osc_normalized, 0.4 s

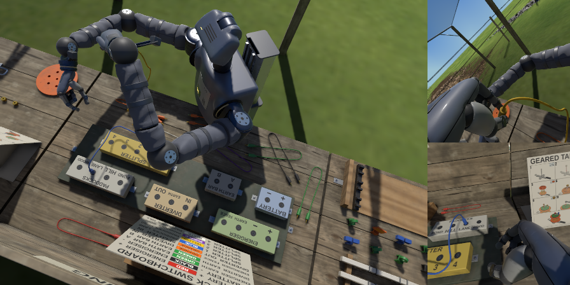R 611 -94 160, -32 58 -75, 89 45 -3, 17, tips 15 25 124, 15 69 125, 6 44 74, -10 40 66, -21 38 59. L 407 -86 393, 10 -28 -96, -13 95 -29, 3, tips 16 -34 124, 16 -59 126, 7 -45 63, -10 -43 56, -22 -42 50. Base. Camera 393 614 1081, -23 -37 -90, -93 36 9

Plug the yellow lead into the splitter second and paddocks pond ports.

[-0.097, -0.079, -0.026, 0.011, -0.006, -0.034, 0.66, 0.000, 0.000, 0.000, 0.000, 0.000, 0.000, 0.000, 0.000, 0.000, 0.000, 0.000, 0.000, 0.000, 0.000, 0.000, 0.151, 0.128, 0.287, -0.177, 0.378, 0.165, 0.99, 0.000, 0.000, 0.000, 0.000, 0.000, 0.000, 0.000, 0.000, 0.000, 0.000, 0.000, 0.000, 0.000, 0.000, 0.000, 0.000, 0.000, 0.000]
